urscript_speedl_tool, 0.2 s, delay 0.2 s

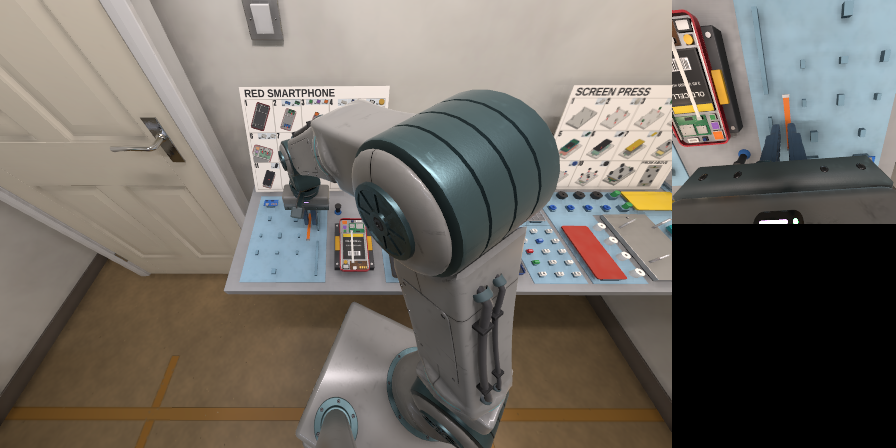R -73 516 376, 0 100 0, -100 0 0, 10. Base. Head 26 55. Camera 553, 0 82 57, 100 0 0

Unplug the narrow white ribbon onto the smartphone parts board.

speedl(in_tool([0.110, -0.171, -0.012, 0.00, 0.00, 0.00]), a=5)
rq_move(232)
set_base([0.000, 0.000, 0.00])
set_head([0.00, 0.00])
